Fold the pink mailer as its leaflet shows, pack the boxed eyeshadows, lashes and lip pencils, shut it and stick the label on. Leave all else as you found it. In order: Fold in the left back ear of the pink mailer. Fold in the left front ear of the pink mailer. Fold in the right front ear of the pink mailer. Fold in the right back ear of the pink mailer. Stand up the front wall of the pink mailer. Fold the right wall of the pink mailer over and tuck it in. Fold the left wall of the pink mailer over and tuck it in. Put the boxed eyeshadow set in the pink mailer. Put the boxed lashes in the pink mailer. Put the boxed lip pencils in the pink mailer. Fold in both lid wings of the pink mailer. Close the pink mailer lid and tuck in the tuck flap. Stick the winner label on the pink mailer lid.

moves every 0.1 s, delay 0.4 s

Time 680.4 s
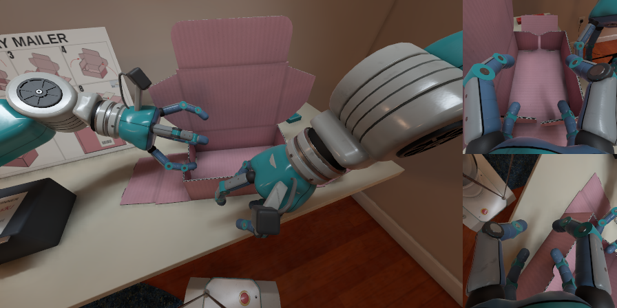C546 R502560282443582503491489599050t500468623i531500623m500532624r469500623e593492284 L481550309589544509538437432091t500551623i551500623m500447623r451500623e383533244 E502546

Rt500513500i488500500m500487500r512500500 Lm500504500r502500500
R498501499i490500499m500492499r510500499 L497511499t500498500i494500500m500505500r505500500
Rt500509496i487500495m500486494r513500495 Lt500491499i485500498m500513498r514500498
Rt500504500i496500500m500495500r504500500 Lt500499500i501500500m500499500r496500500
R499502499t500507497i492500496m500490496r508500496 Lt500502500i504500500m500495500r492500500
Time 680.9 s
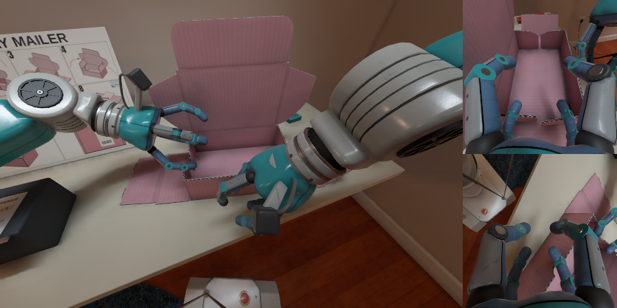C546 R502560281443582503491490599035t500476624i525500623m500525624r475500623e593492284 L481550309589544509538437432083t500548623i548500623m500452623r454500623e383533244 E502546

R499501498t500497501i504500502m500504502r496500502 Lm500490501r486500501
R503494488t500502499i496500499m500496498r504500499 Lm500490500r486500500
R508484476t500509495i486500493m500486492r514500493 Lm500490500r486500499
R514484481496503500500t500499501i502500501m500502501r498500501 L497509498499500500500m500489500r488500499
R518490497491508500500t500503499i495500498m500495498r505500498 Lm500488500r490500499e519505513
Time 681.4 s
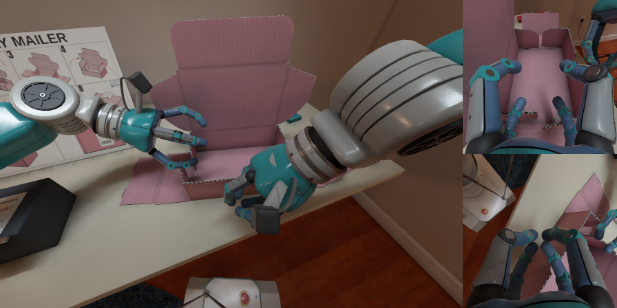C546 R502559281443582503491490599011t500487622i513500622m500512622r487500621e593492284 L481551309589544509538437432068t500543623i540500623m500461623r464500623e383533244 E502546

R520495508488511501500t500495503i505500503m500505503r495500503 Lm500487500r497500500
R521497510486512501500t500501500i497500499m500497499r503500499 Lm500486499r504500500
R521497511486512501500t500497502i504500503m500505503r495500503 Lm500485499r507500500
R520496511486513500500 Lm500484499
R520496510485515500500i504500502r496500502 Lm500484499
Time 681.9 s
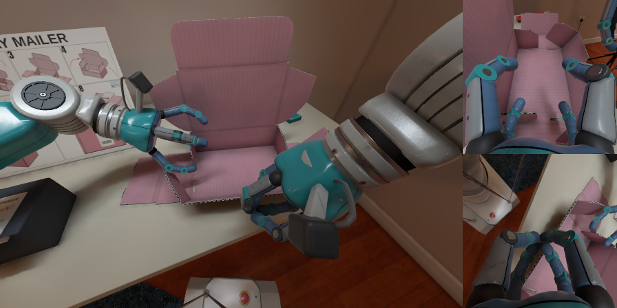C546 R508553275443582502494493600004t500490621i509500620m500508620r491500620e600489281 L481551309589544509538437432074t500546623i546500623m500459623r449500623e384534244 E502546

R520496510484517500500 Lm500483499
R520496511483518501500 Lm500482499
R519496512483518501500t500499500m500501500 L496508500
R519495513483518500500 Lm500482498
R519495512484517500500 Lm500482498
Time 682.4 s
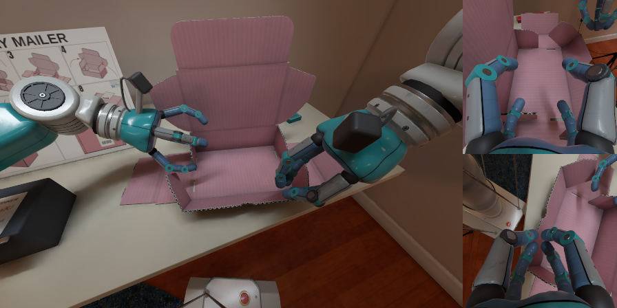C546 R522549283440580496521520596011t500488623i512500623m500512623r487500623e612477276 L481551309589544509538438431075t500546623i546500623m500458623r453500623e384534243 E502546

R523499517488512501500 Lm500481497
R531504524493506502500
R536507529497502504500e522516469 Lm500481497
R538507531498501505500 Lm500481497
R539508532499500505500
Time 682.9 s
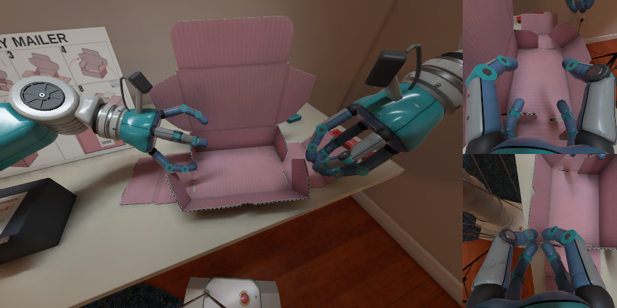C546 R535545292436577494543542580013t500487623i513500623m500513623r487500623e620469269 L481551309589544509538438431077t500546623i546500623m500456624r453500623e384534243 E502546

R537510530499500505500 Lm500481497
R534519526499500506500
R530528519499500508500
R520524511499500506500
R507511503
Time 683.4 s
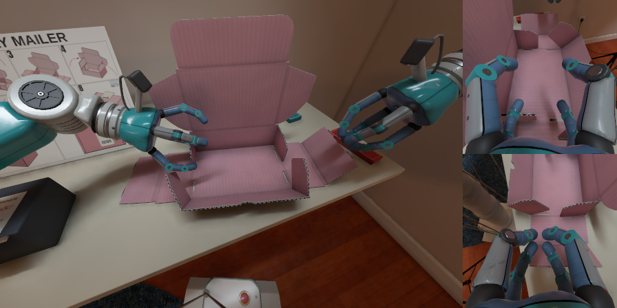C546 R556547308430571493543550575013t500487623i513500623m500513623r487500623e626474260 L481550309589544509538438431078t500546623i546500623m500455623r453500623e384534244 E502546

hold
hold
hold
Lm500483498
R497500500
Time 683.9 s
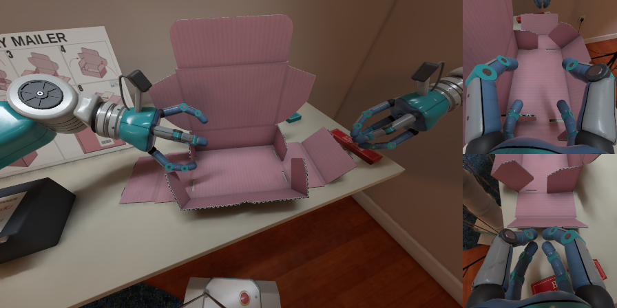C546 R570555317422563492537556574013t500487623i513500623m500513623r487500623e625485259 L481550309589544509538438431080t500546623i546500623m500454623r453500623e384534244 E502546

R497499501
hold
Lm500484498
R498501500
hold
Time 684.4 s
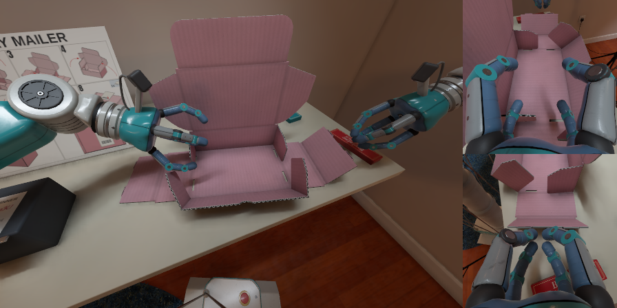C546 R570556317423563492537555574013t500487623i513500623m500513623r487500623e625485259 L481550309589544510538438431080t500546623i546500623m500453623r453500623e384534244 E502546

R495500500501500498500t500504500i495500500m500495500r505500500 Lm500485498
R485494503504500492500
R475489506507501486500t500504500i495500500m500495500r505500500
R470486507509502483500t500505501i494500500m500494500r506500500e498477509 Lm500486498
R470486506509502482500t500504501i494500500m500494500r506500500
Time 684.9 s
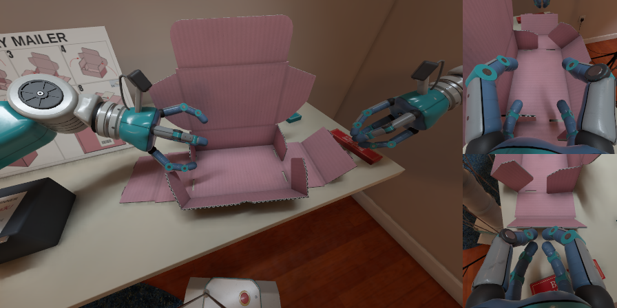C546 R570555318423563492537555574013t500487623i513500623m500513623r487500623e625485260 L481550309589544510538438431080t500546623i546500623m500453623r453500623e384534244 E502546

R470486506509502482500t500505500i494500499m500494499r506500499 Lm500486499
R468488506508503483500t500504498i494500497m500494497r506500497
R466491505508503483500t500507496i491500495m500491495r509500495 Lm500487499
R464495505508503483500i491500495m500491495r509500495
R461502505509504483500t500506497
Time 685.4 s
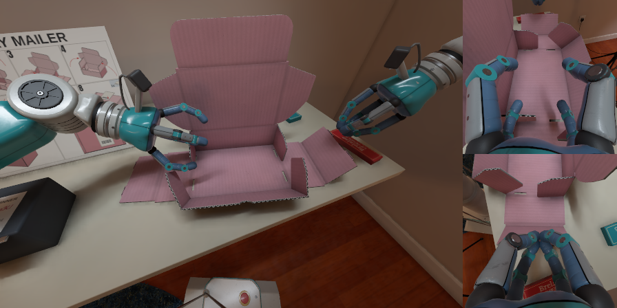C546 R559550321439579503550535579003t500492624i508500625m500508624r492500624e623472265 L481550309589544510538438431080t500546623i546500623m500453623r453500623e384534244 E502546

R460507505510505484500
R459509505510505484500 Lm500487498
R463511505509505486500e473509516 Lm500488498
R476516505505503491500
R490518504r508500496
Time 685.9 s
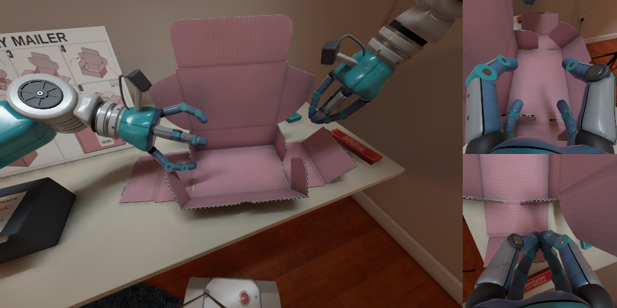C546 R545545324463591518559508581000t500493624i507500624m500507624r493500624e607460280 L481550309589544510538438431080t500546623i546500623m500453624r453500623e384534244 E502546

R499512502i492500496
R499505500
Rm500492496
hold
R498501499500500500500t500505497
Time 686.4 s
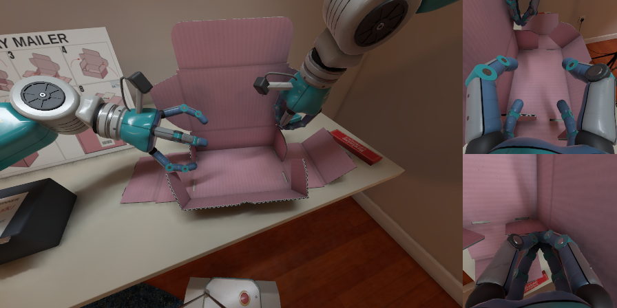C546 R530553328487594533564483575001t500493624i507500624m500507624r493500624e588465291 L481551309589544510538438431079t500546623i546500623m500454623r453500623e384534244 E502546

L497509499
R498503499
R498506498
R497508497r507500496
R497509498i493500496
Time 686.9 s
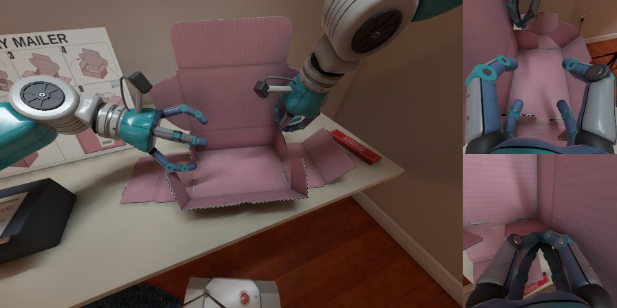C546 R530554328487594533564483575001t500493624i507500624m500507624r493500624e588466291 L481551309589544510538438431079t500546623i546500623m500454623r453500623e384534244 E502546

R498509499
R498508500m500493496
R498507500t500510494i484500490m500484490r515500491 L497506499
Rt500520486i471500477m500471477r528500478 L497502500498500499500
Rt500528477i461500462m500462462r538500462 L497498501499500500500
